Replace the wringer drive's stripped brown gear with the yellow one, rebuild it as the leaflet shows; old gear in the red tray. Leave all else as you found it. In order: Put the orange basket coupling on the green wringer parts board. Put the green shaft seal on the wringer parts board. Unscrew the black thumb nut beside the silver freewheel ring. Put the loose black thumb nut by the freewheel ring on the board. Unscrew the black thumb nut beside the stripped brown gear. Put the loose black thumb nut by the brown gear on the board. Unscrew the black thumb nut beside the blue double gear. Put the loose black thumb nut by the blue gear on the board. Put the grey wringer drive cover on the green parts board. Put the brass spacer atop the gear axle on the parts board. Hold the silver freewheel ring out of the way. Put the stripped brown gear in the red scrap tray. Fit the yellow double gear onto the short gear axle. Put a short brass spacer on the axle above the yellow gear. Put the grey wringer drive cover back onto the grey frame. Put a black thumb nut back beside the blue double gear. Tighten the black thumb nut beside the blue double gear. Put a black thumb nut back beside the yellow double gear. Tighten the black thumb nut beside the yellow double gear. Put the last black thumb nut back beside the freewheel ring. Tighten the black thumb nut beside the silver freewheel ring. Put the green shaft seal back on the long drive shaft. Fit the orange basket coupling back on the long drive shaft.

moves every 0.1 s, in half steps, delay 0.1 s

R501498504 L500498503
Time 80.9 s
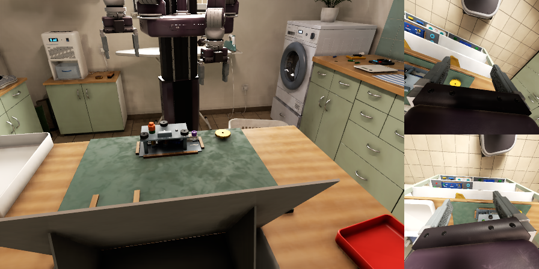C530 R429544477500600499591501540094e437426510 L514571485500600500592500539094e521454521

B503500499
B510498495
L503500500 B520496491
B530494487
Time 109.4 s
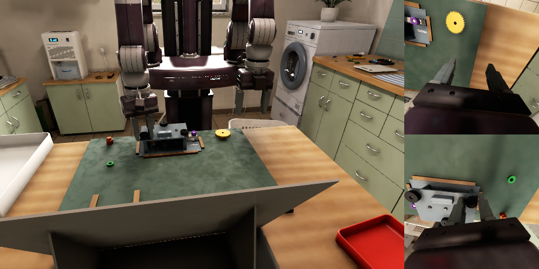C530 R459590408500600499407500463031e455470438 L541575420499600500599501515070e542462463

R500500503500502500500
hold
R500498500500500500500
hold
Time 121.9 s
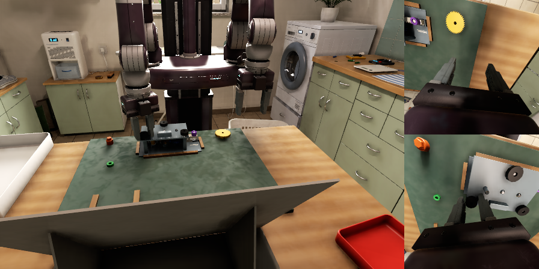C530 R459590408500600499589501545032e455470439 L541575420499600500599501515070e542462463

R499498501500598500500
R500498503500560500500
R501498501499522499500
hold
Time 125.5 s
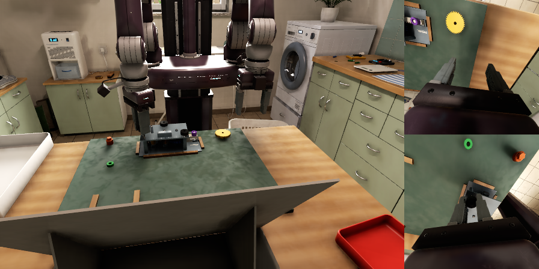C530 R458585408500600499442501582024e454467443 L541575420499600500599501515070e542462463

R465498494500606500500
R459504493500608500500
R461512495500610500500
R463518495501608501500
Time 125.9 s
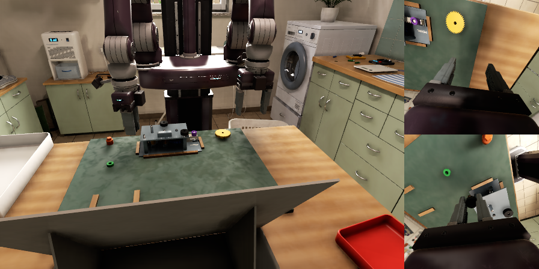C530 R450585406501600499519501598024e450467442 L541575420499600500599501515070e542462463

R466524495501608501500
R469530495500608500500
R475536496499596501500
R482542498499578501500
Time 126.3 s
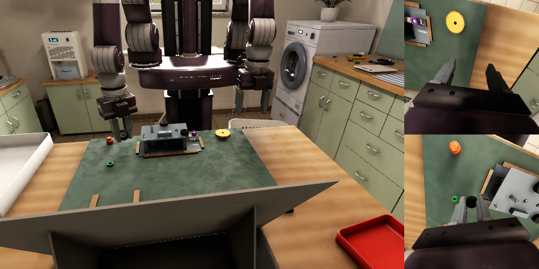C530 R443591405501600500584500555024e446471438 L541575420499600500599501515070e542462463

R490552501500544500500
R496558501500514500500
R500544503
R501524501499500501500
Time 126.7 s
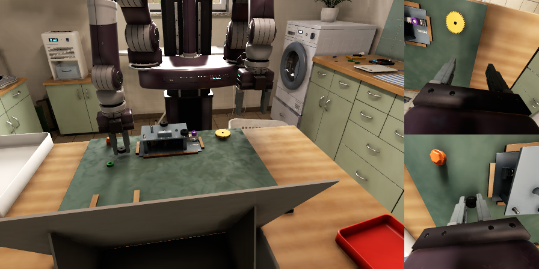C530 R441603404500600500596500530024e443481429 L541575419499600500599501515070e542462463

R501512501
R501506501
R501502501
hold
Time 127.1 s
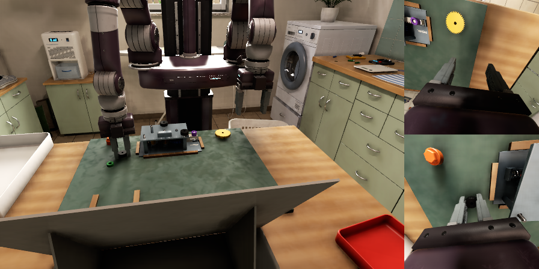C530 R441605404500600499596500529024e444482428 L541575420499600500599501515070e542462463

hold
R501502501500500500510
hold
hold
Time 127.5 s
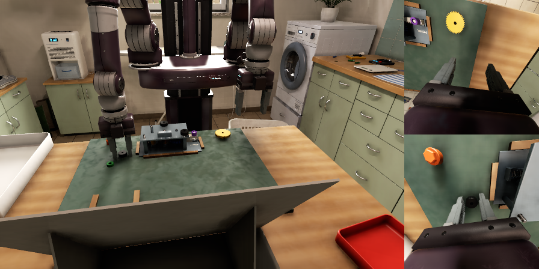C530 R441606404500600499596500529034e444483428 L541575419499600500599501515070e542462463

hold
R500488503500518500500
R500474503500554500500
R500462503500582500500
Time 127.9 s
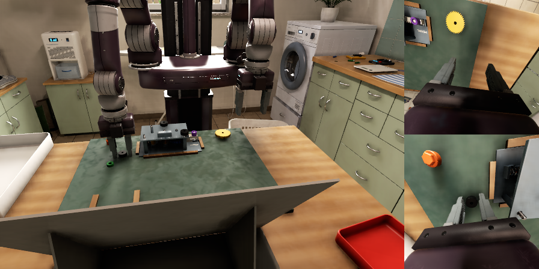C530 R441603404500600499599500512034e444481430 L541575419499600500599501515070e542462463

R501456504500594500500
R504454504501596499500
R509454508500592500500
R520454517500590500500
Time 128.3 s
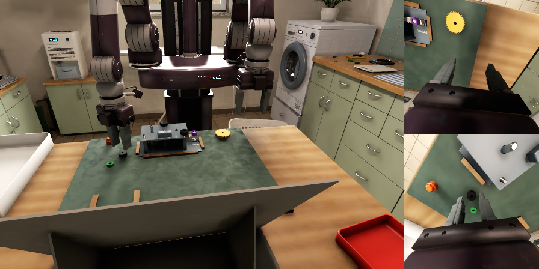C530 R442594405500600499584500445034e445473435 L541575420499600500599501515070e542462463

R532448527500594500500
R543452536501598499500
R553464544501600499500
R560476549500600500500
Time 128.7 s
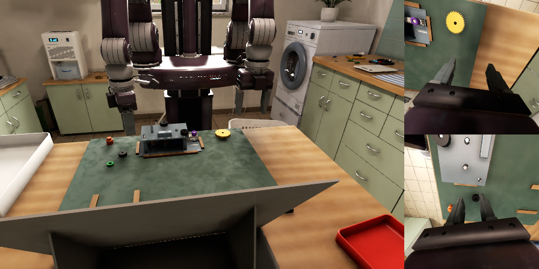C530 R449585411500600499535499407034e448467443 L541575420499600500599501515070e542462463

R561484550500598500500
R562488552501598499500
R564490553500600497500
R557498549500590497500
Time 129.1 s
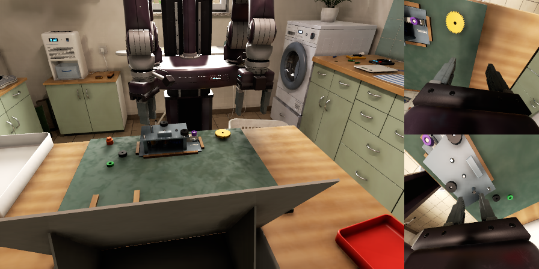C530 R464582422499600499455499411034e457462453 L541575419499600500599501515070e542462463

R544510541501572499500
R530516527501548499500
R515516514501522499500
R504512504
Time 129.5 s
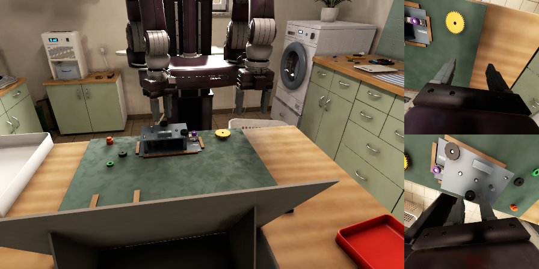C530 R471584428500600499425499434034e461463453 L542575420499600500599501515070e542462463

R499506501
R499504501
R500502503
hold
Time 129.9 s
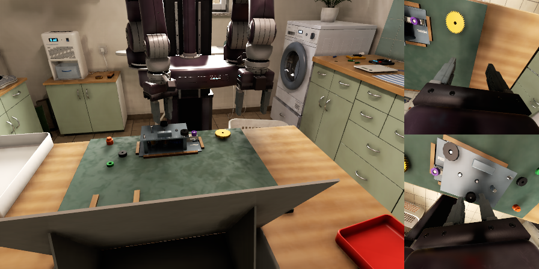C530 R471586428500600500425500434034e462464452 L541575420499600500599501515070e542462463

hold
R503514503497510500500
R504530502497520500500
R503524500500516500500
R501510501
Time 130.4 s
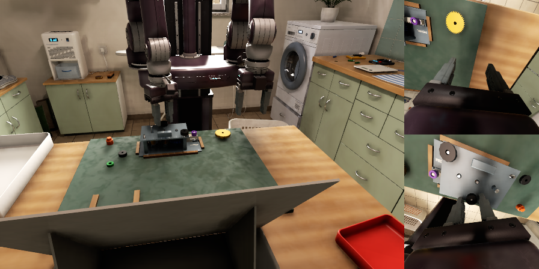C530 R472590428500600499419499441034e464467449 L541575420499600500599501515070e542462463

R500502503
hold
hold
R499498501500500500485
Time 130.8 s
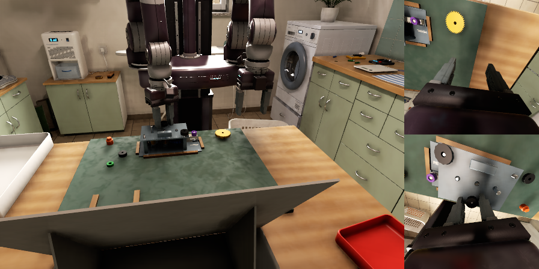C530 R472591428500600499419500442034e464467449 L541575420499600500599501515070e542462463

hold
hold
hold
R500498503500492500493
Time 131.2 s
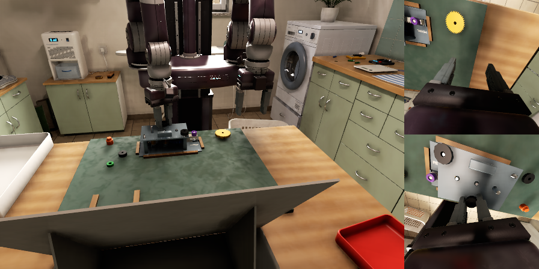C530 R472591428500600499419500442025e464467449 L541575420499600500599501515070e542462463

R500498503500454500504
R500498503500412500500
R500498503500392500500
R500498503500390500500
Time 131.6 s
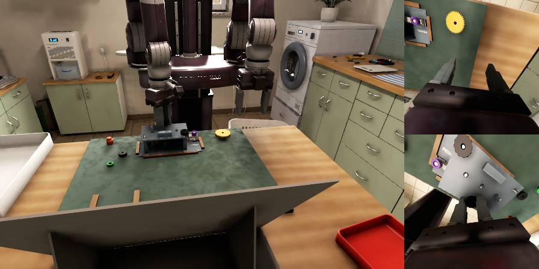C530 R472591428500600499451499413025e464467449 L541575419499600500599501515070e542462463

R500498503500388500500
R500498503500390500500
R500498503500390500500
R500498503500390500500
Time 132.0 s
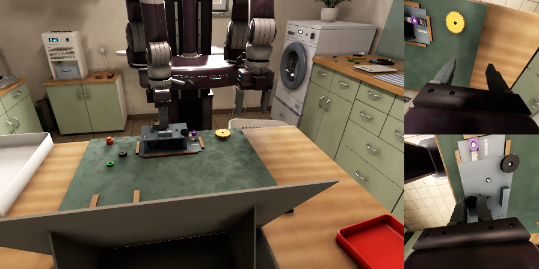C530 R472590428500600499531499405025e464467449 L541575419499600500599501515070e542462463

R500498503500388500500
R500498503500388500500
R500498503500390500500
R500498503500390500500
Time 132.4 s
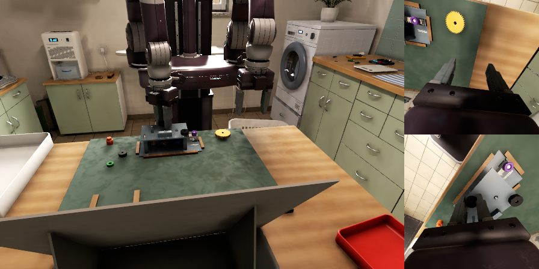C530 R472590428500600499591499459025e464467449 L541575419499600500599501515070e542462463

R500498503500388500500
R500498503500388500500
R498498504499390501500e504498496
R498498504499390501500
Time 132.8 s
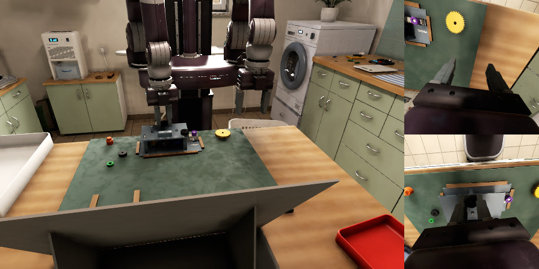C530 R472590428500600499588500548025e464467448 L541575420499600500599501515070e542462463

R500498503500390500500
R500498503501388501500
R498498504499388501500
R498498504499390501500
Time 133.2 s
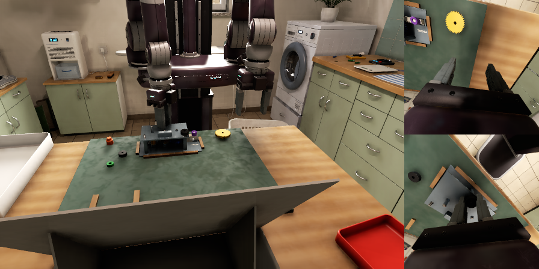C530 R472590428500600499524501597025e464466448 L541575419499600500599501515070e542462462

R499498501500390500500
R499498501501390501500
R499498501499388501500
R500498503499390501500
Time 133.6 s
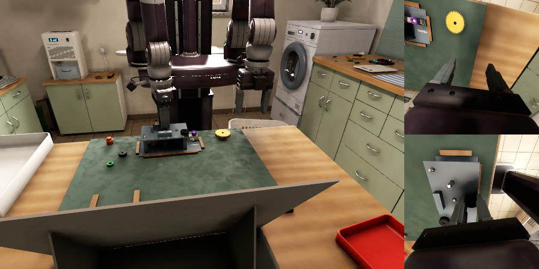C530 R472590428500600499444501583025e464466447 L541575420499600500599501515070e542462462

R500498503500390500500
R499498501500388500500
R499498501500390500500
R499498501500398500510
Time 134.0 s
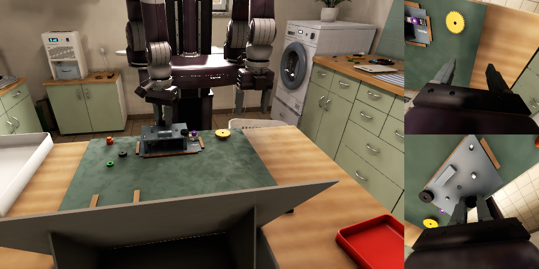C530 R472590428500600499401500515025e464466447 L542575420499600500599501515070e542462462

R499498501500436500507
R500498503500484500500
R501498501500542500500
R501498501500588500500
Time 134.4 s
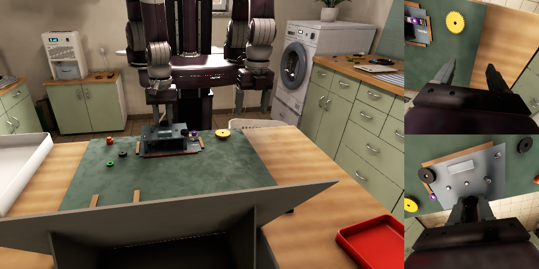C530 R472590428500600499400500492032e464466447 L541575419499600500599501515070e542462462

R499500501500608500500
R499500501499612501500
R500498503499610501500
R500498503499610499500
